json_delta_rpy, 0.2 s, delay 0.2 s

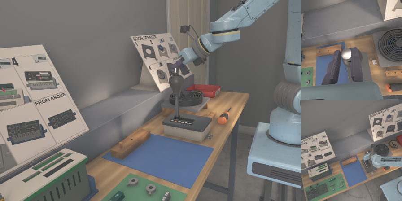R 437 232 258, 83 -1 -56, -1 -100 0, 22. Base. Camera 119 919 379, 52 -80 -31, -85 -52 -7

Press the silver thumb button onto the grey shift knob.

{"arm": {"position": {"x": 0.0, "y": -0.1, "z": -1.5}, "grip": 0.17}}
